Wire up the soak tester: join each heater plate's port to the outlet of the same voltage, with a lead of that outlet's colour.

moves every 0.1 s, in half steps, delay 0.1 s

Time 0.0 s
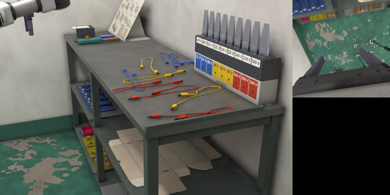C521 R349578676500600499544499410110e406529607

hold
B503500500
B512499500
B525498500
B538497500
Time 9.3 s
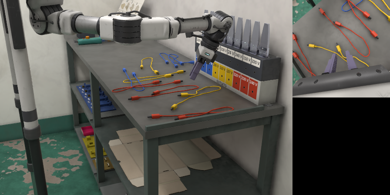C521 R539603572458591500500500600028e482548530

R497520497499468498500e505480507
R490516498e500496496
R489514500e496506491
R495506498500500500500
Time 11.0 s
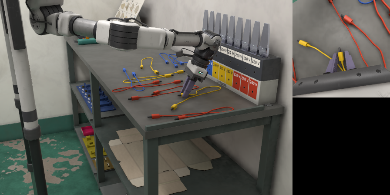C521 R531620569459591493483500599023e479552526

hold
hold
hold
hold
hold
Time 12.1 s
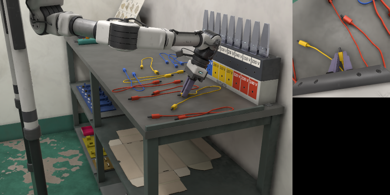C521 R531620570459591494485500599013e479552525

R509464500501560502500e488492481
R510460502500572500500e484488474
R517456508500578500500e482488473
R522458516502578499500e482488475
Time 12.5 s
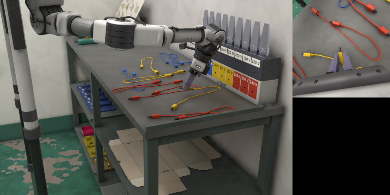C521 R533612570459591510525500597013e477550521

R529468527502578499500
R534478533503578501500
R538490538503578501500e491504489
R539500540500578500500e491500489
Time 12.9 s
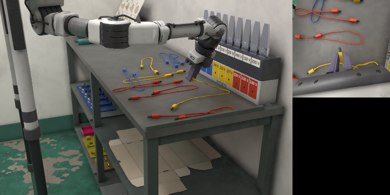C521 R539605575472590532575500567013e473549517

R538504542500578500500e491498489
R538504542500578500500e488494488
R539502540502580499500e494488492
R537504540502580499500e498482496
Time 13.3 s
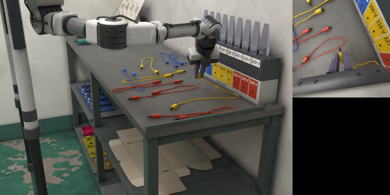C521 R547605584494591542599500515013e472548515

R538504542502578499500
R537504540500578500500
R535508535500578500500e515464520
R531512530502578499500e518456525
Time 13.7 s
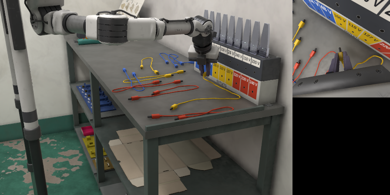C521 R556606593518591538590500457013e473544516

R527514523502576499500
R524516516502572499500
R518516512501558502500
R517514508501540502500
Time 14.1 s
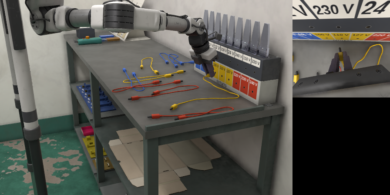C521 R562609598537590523554500416013e477536522

R518510507500520500500
R518506507e512502519
R513502505500502500500e508496514
R508500503
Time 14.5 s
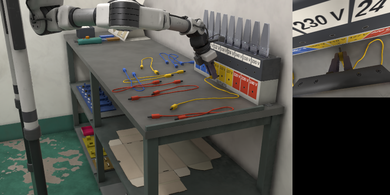C521 R566612600540590516538500407013e480536528

hold
hold
hold
R505500502
R511502504502500499500
